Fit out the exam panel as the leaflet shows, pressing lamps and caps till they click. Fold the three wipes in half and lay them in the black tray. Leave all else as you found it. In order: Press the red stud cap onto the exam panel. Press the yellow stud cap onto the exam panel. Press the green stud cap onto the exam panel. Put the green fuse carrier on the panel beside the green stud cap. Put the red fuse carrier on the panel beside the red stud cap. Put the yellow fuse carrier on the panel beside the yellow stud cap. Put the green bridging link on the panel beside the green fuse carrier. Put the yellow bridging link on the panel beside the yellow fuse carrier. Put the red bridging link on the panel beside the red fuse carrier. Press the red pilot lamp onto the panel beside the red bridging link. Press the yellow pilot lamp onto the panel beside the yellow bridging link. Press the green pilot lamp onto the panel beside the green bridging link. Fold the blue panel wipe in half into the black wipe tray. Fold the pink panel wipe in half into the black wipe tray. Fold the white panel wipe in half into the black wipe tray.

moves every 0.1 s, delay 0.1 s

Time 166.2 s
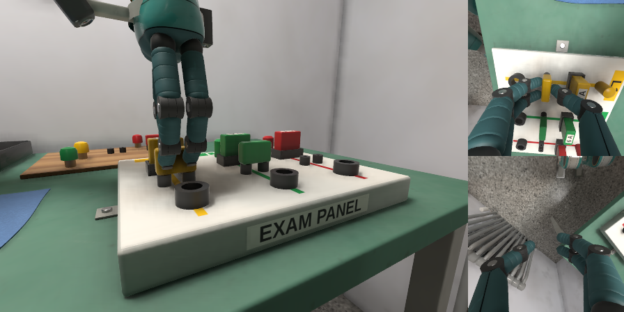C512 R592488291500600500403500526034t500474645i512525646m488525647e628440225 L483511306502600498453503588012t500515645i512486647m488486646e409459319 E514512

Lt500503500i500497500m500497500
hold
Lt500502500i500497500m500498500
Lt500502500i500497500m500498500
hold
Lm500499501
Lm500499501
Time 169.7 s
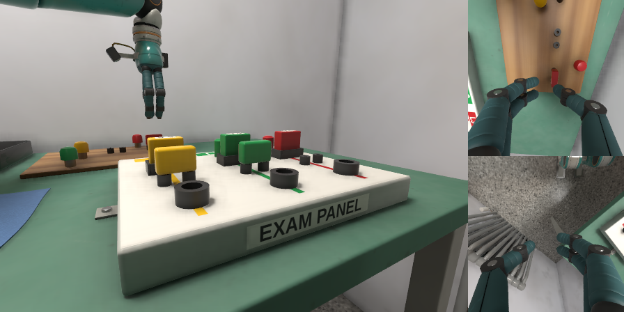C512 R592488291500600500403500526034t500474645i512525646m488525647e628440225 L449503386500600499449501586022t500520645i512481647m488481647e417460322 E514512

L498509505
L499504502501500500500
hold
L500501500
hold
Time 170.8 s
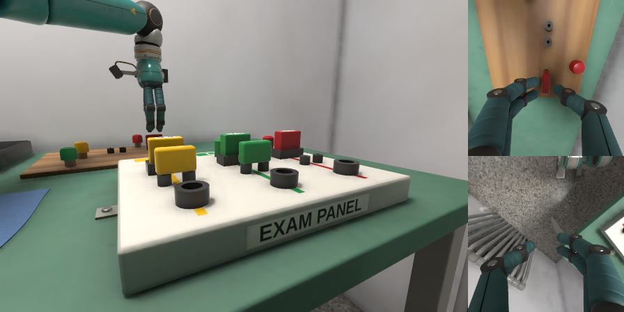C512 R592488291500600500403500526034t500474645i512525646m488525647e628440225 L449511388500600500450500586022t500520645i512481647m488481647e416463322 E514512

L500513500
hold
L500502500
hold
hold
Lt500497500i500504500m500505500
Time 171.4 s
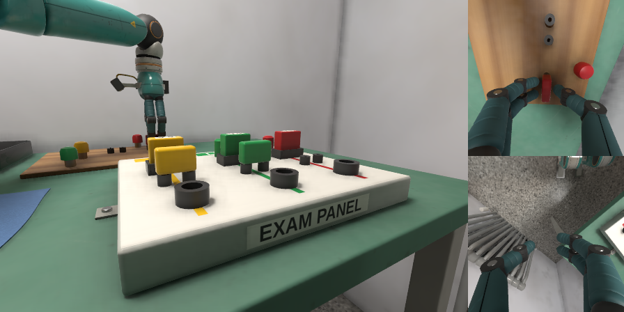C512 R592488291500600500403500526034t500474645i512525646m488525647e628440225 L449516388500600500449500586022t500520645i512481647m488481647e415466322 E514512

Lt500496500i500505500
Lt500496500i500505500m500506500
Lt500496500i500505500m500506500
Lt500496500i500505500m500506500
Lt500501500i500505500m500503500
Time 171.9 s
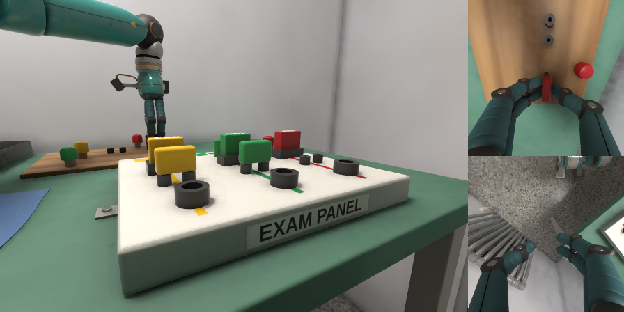C512 R592488291500600500403500526034t500474645i512525646m488525647e628440225 L449516388500600500450500586011t500516646i512487647m488487647e415466322 E514512

Lt500496498i500503498m500504498
Lt500490496i500507497m500508496
Lt500483492i500510495m500512494
Lt500483492i500511495m500512494
Lt500483493i500512495m500513495
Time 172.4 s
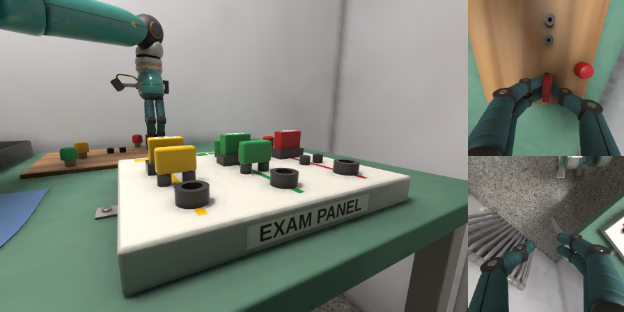C512 R592488291500600500403500526034t500474645i512525646m488525647e628440225 L449516388500600500450500586009t500514645i512488646m488489646e415466322 E514512

Lt500484493
hold
Lm500514494
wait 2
L500499500
L500498500
L500495500
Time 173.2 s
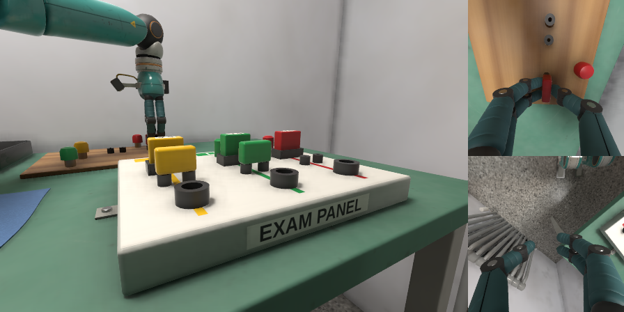C512 R592488291500600500403500526034t500474645i512525646m488525647e628440225 L449516388500600500450500586008t500514645i512488646m488488647e415465322 E514512

L500491500
L500485500
L500480500
L500474500
L502470499
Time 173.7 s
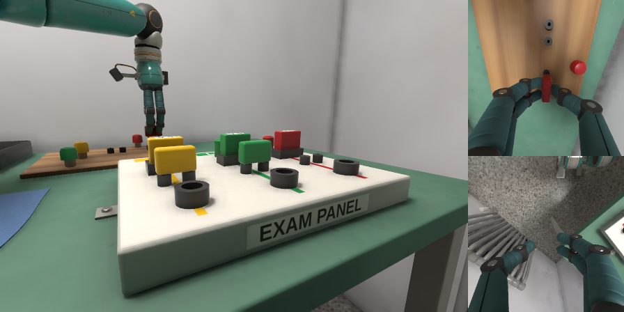C512 R592488291500600500403500526034t500474645i512525646m488525647e628440225 L449508388500600500450500586008t500514645i512488646m488488647e416461322 E514512

L508470494
L516474488499501500500
L523485482
L529494478500501500500
L530499476
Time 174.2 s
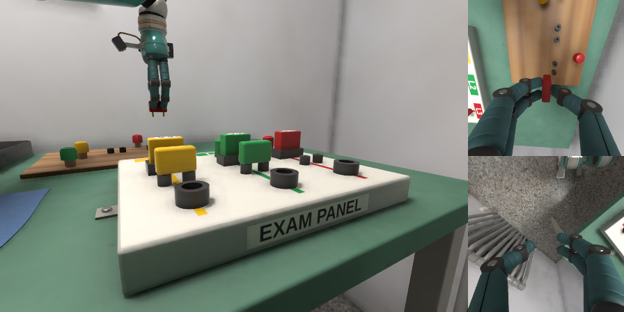C512 R592488291500600500403500526034t500474645i512525646m488525647e628440225 L457496382500600500450500587008t500514645i512488646m488488647e417457322 E514512

L530499476
L530499476
L531499476499501500500
L531499476
L531499476500501499500e508498502
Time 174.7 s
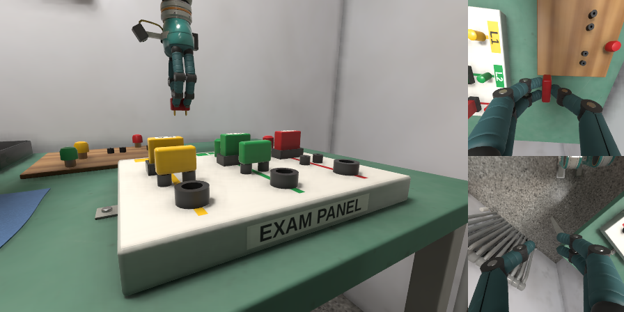C512 R592488291500600500403500526034t500474645i512525646m488525647e628440225 L473495369500600500451500587008t500514645i512488646m488488647e419457322 E514512

L530499476e508493501
L530499476500501500500e511490501
L530499476e514492502
L531501476499501500500e515494502
L530501476e517498503
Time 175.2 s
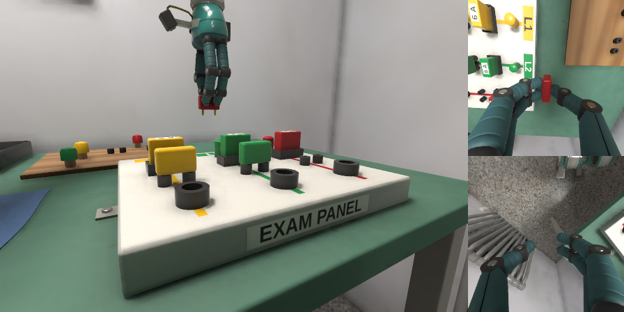C512 R592488291500600500403500526034t500474645i512525646m488525647e628440225 L490495355500600500453500588008t500514645i512488646m488488647e426453323 E514512

L530500476e518499503
L530501476500501499500
L531501477
L531502477
L530501476500501500500
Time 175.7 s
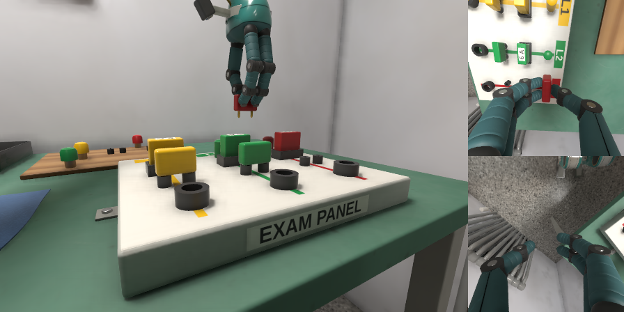C512 R592488291500600500403500526034t500474645i512525646m488525647e628440225 L507496342500600500454500589008t500514645i512488646m488488647e437453324 E514512

L530501476
L529502477
L526507480500501500500
L521513484
L514517489
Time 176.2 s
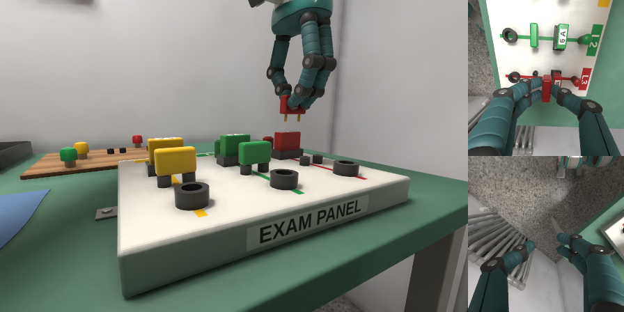C512 R592488291500600500403500526034t500474645i512525646m488525647e628440225 L522498329500600500455500590008t500514645i512488646m488488647e449454324 E514512

L508518494
L504515497
L502510498
L501505499
L500503500
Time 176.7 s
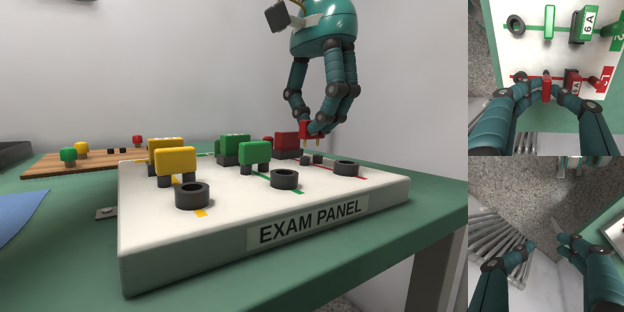C512 R592488291500600500403500526034t500474645i512525646m488525647e628440225 L526506326500600500455500590008t500514645i512488646m488488647e451457325 E514512

L500501500
hold
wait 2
L500501500
L500502500499501499500
L500503501498501499500
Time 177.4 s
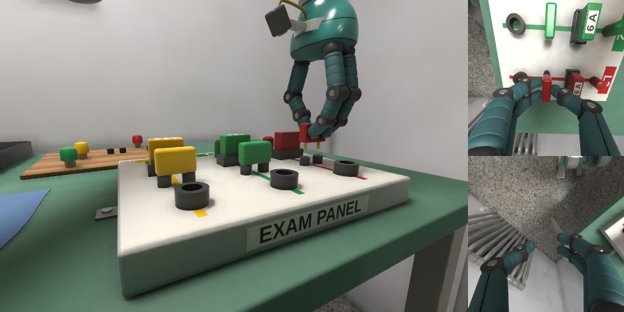C512 R592488291500600500403500526034t500474645i512525646m488525647e628440225 L526506326500600500456500590008t500514645i512488646m488488647e451458325 E514512

L500504501
L501505500
L500506499
L500505500
L500505500
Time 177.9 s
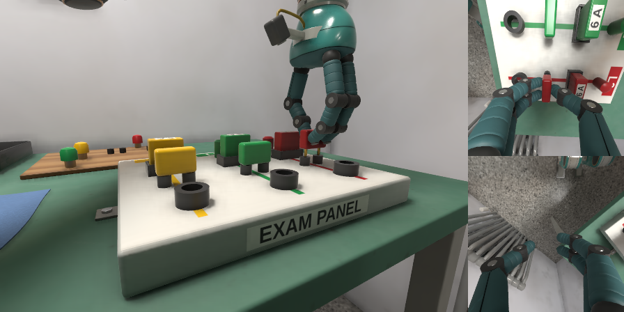C512 R592488291500600500403500526034t500474645i512525646m488525647e628440225 L526509326501600498456502590008t500514645i512488646m488489647e451459325 E514512

L500505500
L500505500
L500505500
L500504500
hold
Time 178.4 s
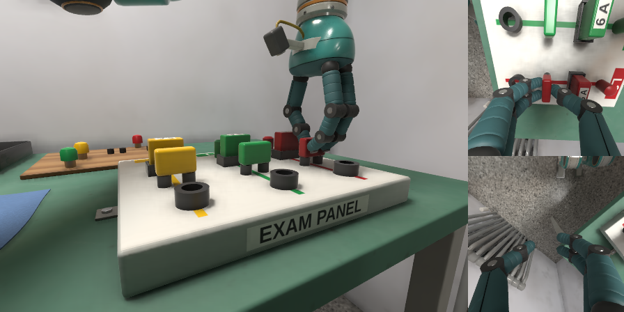C512 R592488291500600500403500526034t500474645i512525646m488525647e628440225 L526511327501600499456502590008t500514645i512488646m488489647e451461325 E514512

L500503500
hold
hold
L500500500
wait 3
Lt500491496i500508497m500508496
Lt500498500i500501500m500502500
Lt500501500i500499500m500499500
Lt500502500i500497500m500498500
Lt500503500i500497500m500497500
Lt500506500i500493500m500492500
Lt500512500i500489500m500487500
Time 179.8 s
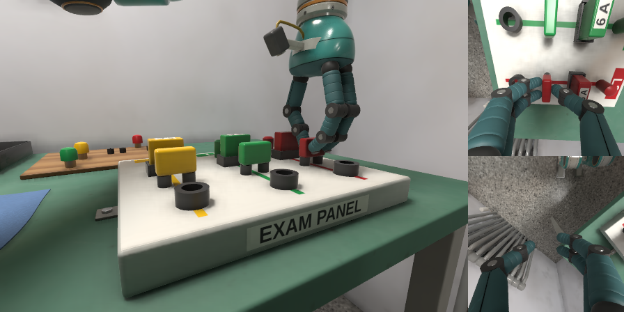C512 R592488291500600500403500526034t500474645i512525646m488525647e628440225 L526511327501600498456502590014t500517645i512485647m488486647e451461325 E514512

Lt500509500i500490500m500489500
hold
hold
hold
hold
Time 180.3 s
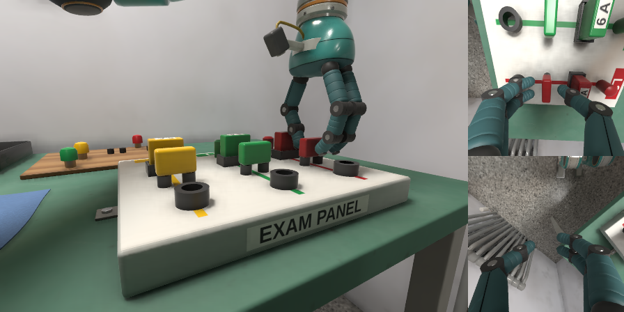C512 R592488291500600500403500526034t500474645i512525646m488525647e628440225 L526511327501600498456502590036t500527645i512474647m488474647e451461325 E514512

L500499500
L500497500
L500492499
L499488500
L497481502501500500500
L493477506
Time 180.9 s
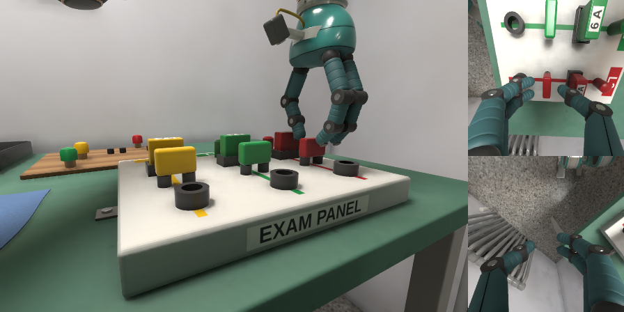C512 R592488291500600500403500526034t500474645i512525646m488525647e628440225 L525506327501600499456501590036t500527645i512474647m488474647e450458325 E514512

L483482513501503501500
L473489520501506501500
L467494525500507500500
L465498527500507500500
L464500527500507500500
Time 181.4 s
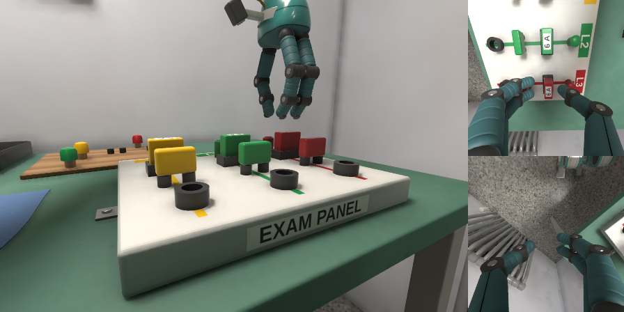C512 R592488291500600500403500526034t500474645i512525646m488525647e628440225 L513500336501600500464500593036t500527645i512474647m488474647e442455325 E514512

L464500527500507500500
L464499527500507500500
L464499526500507500500
L465499526500506501500
L465500527500506501500
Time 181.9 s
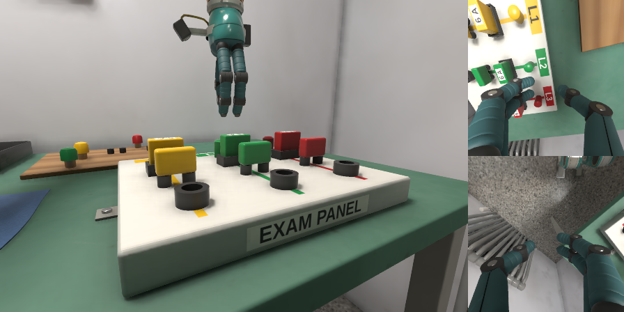C512 R592488291500600500403500526034t500474645i512525646m488525647e628440225 L493499351501600500477501597036t500527645i512474647m488474647e426457324 E514512

L464500528500507500500
L464500527501507500500
L464501527501507500500
L465501527500507500500
L465500527500507500500
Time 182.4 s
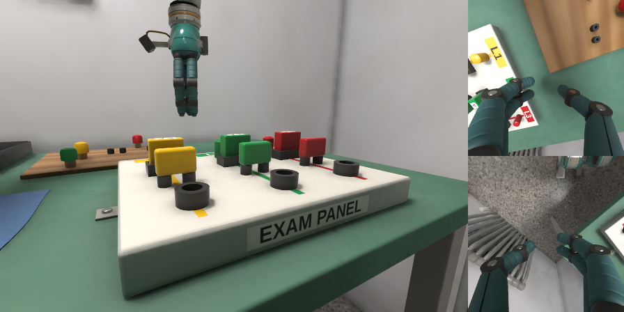C512 R592488291500600500403500526034t500474645i512525646m488525647e628440225 L474500367501600500489500599036t500527645i512474647m488474647e417458322 E514512

L464501527500507500500
L464501526500506501500
L464502526501506501500
L465501527501507500500
L465502527500507500500
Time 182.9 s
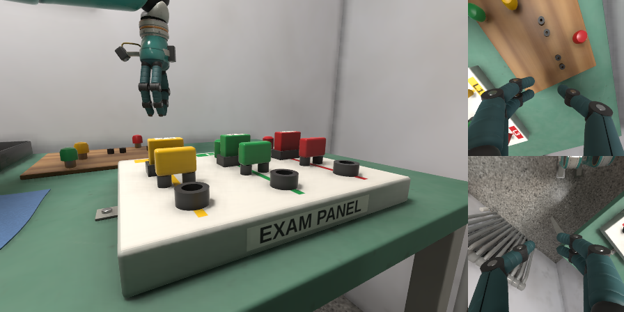C512 R592488291500600500403500526034t500474645i512525646m488525647e628440225 L454500381501600500502500600036t500527645i512474647m488474647e414458321 E514512

L466502526500508501500
L468504524501508501500
L475508520501505500500
L481513515501502500500
L488514510
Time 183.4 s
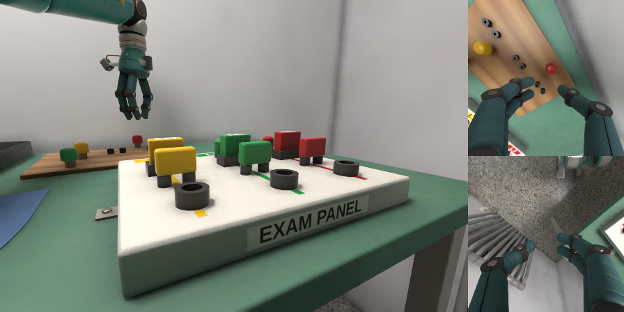C512 R592488291500600500403500526034t500474645i512525646m488525647e628440225 L438503394501600499513501599036t500527645i512474647m488474647e420459323 E514512

L493511505500501501500
L497507503500501500500
hold
L500501500
hold
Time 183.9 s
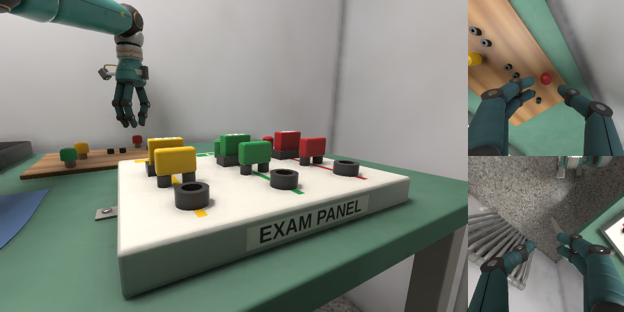C512 R592488291500600500403500526034t500474645i512525646m488525647e628440225 L435508396501600500515500599036t500527645i512474647m488474647e423461324 E514512

hold
hold
L500504500
L500508501
L500512501
L501514501500500501500
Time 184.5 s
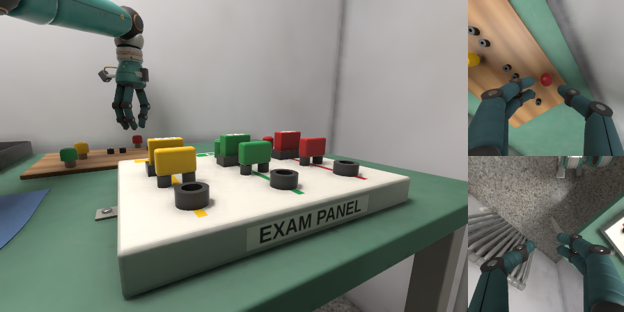C512 R592488291500600500403500526034t500474645i512525646m488525647e628440225 L435510397501600500514500599036t500527645i512474647m488474647e422462324 E514512

L500516500
L500516500
L500512501
L500509501501500500500
hold
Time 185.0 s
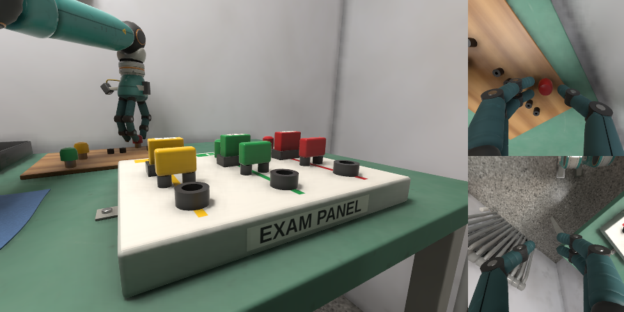C512 R592488291500600500403500526034t500474645i512525646m488525647e628440225 L435518397500600500514500599036t500527645i512474647m488474647e421466324 E514512

L500501500
hold
hold
Lt500496501i500505500m500506500
hold
Lt500495500i500505500m500506500
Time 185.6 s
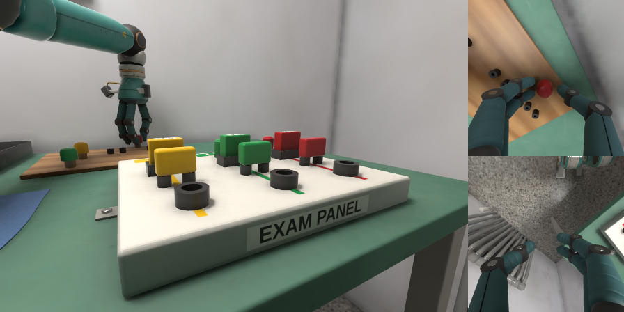C512 R592488291500600500403500526034t500474645i512525646m488525647e628440225 L435518397500600500514500599032t500526646i512476647m488476647e420466324 E514512

Lt500494500i500505500m500506500
Lt500494500i500505500m500506500
Lt500494500i500505500m500506500
Lt500494500i500505500m500506500
Lt500498499i500501499m500502499
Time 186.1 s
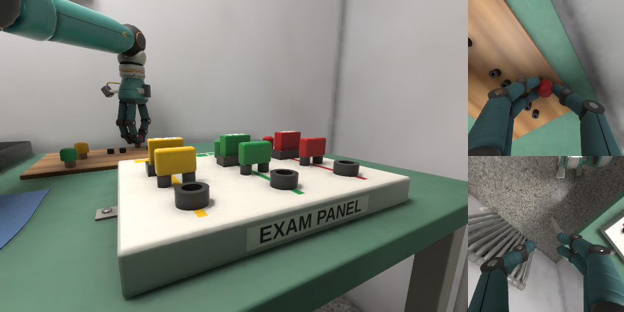C512 R592488291500600500403500526034t500474645i512525646m488525647e628440225 L435518397500600500514500599018t500518646i512482647m488483647e420466324 E514512

Lt500495498i500503499m500504498
Lt500491496i500506498m500507497
Lt500488495i500509497m500510496
hold
hold
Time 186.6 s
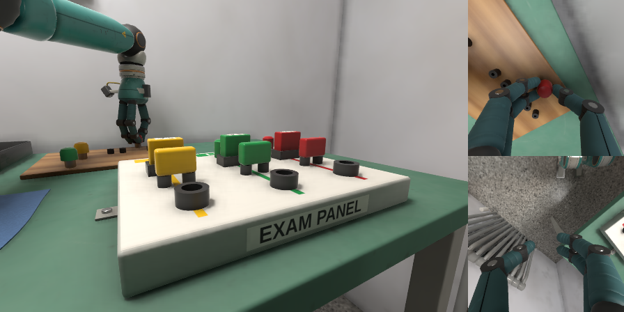C512 R592488291500600500403500526034t500474645i512525646m488525647e628440225 L435518397500600500514500599016t500517645i512484646m488484647e420466324 E514512

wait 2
L500499500
L500496500
L500493500
L500489500
L500484500
L500479500
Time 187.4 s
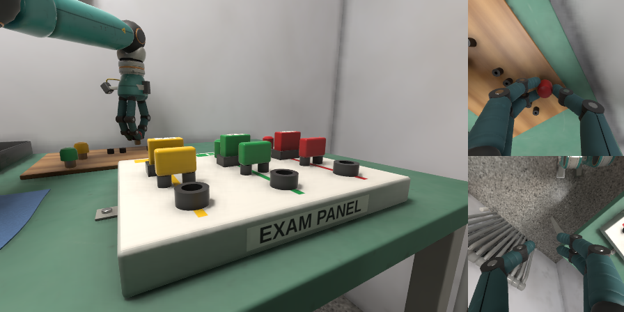C512 R592488291500600500403500526034t500474645i512525646m488525647e628440225 L435515397500600501514500599016t500517645i512484646m488484647e421465324 E514512

L501475499499500500500
L503472497
L507471495
L516478488500502500500
L525487480500505500500
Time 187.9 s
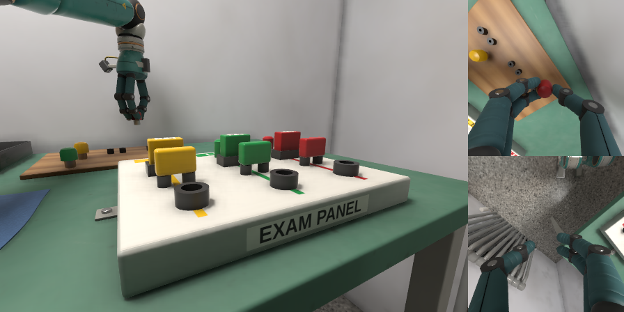C512 R592488291500600500403500526034t500474645i512525646m488525647e628440225 L437500395500600500515500599016t500517645i512484646m488484647e422457323 E514512

L528495475500505500500
L530498474500505500500
L530499475499505500500e490499496
L531499475499505499500e494496497
L530500475499504499500e496497498
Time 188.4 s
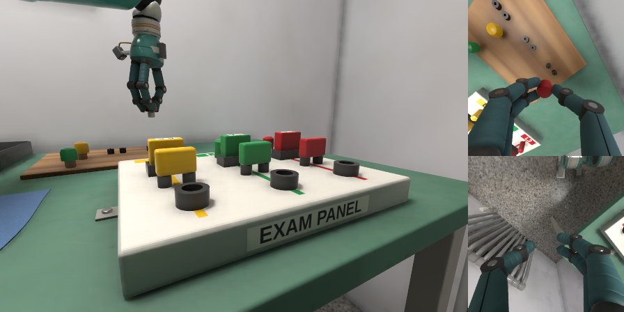C512 R592488291500600500404500526034t500474645i512525646m488525647e628440225 L453498382499600500524500597016t500517645i512484646m488484647e414456320 E514512

L530500475499504500500e500501500
L530498475500505500500
L531500475500505499500
L531499475499505499500
L530499475499505500500
